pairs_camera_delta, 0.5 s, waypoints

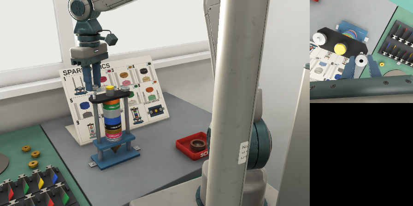R -187 -54 817, 1 92 39, -46 35 -82, 27. Camera 541, -1 -92 -39

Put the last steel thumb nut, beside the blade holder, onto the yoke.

position x=+0 y=+11 z=+4 rotation rx=-0.5 ry=-0.1 rz=+0.1 grip=-10
